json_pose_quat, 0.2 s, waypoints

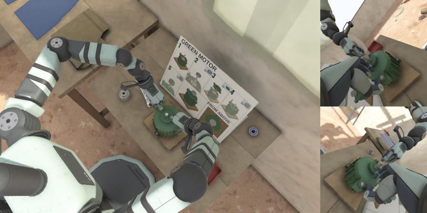R 496 -70 146, -1 5 -100, -2 100 5, 12, tips 14 22 91, 14 56 91, 5 37 62, -8 34 55. L 489 70 147, -1 -5 -100, -1 100 -5, 12, tips 14 -22 90, 14 -57 92, 5 -37 63, -8 -34 55. Base. Camera 317 -271 1136, 17 30 -94, 75 -66 -8
{"right": {"position": [0.496, -0.070, 0.146], "rotation": [0.002, 0.011, -1.000, -0.023], "gripper": 0.012, "thumb": [0.014, 0.022, 0.091], "index": [0.014, 0.056, 0.091], "middle": [0.005, 0.037, 0.062], "ring": [-0.008, 0.034, 0.055]}, "left": {"position": [0.489, 0.070, 0.147], "rotation": [0.005, 0.003, -1.000, 0.027], "gripper": 0.012, "thumb": [0.014, -0.022, 0.090], "index": [0.014, -0.057, 0.092], "middle": [0.005, -0.037, 0.063], "ring": [-0.008, -0.034, 0.055]}, "base": [0.000, 0.000, 0.000]}

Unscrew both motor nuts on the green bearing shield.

{"right": {"position": [0.496, -0.069, 0.146], "rotation": [0.002, 0.012, -1.000, -0.022]}, "left": {"position": [0.489, 0.070, 0.142], "rotation": [0.004, 0.004, -1.000, 0.027], "ring": [-0.008, -0.034, 0.056]}}
